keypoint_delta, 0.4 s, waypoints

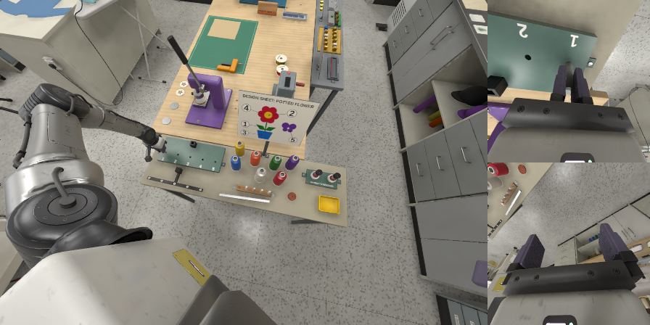R 411 292 -102, 0 100 0, 77 0 -63, 94. L -462 825 403, 1 100 0, -98 1 20, 12. Base. Head 39 69. Camera 895, 0 93 36, 100 0 0

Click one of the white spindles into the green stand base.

R500499500 L501510500510500498486500502 B500500500
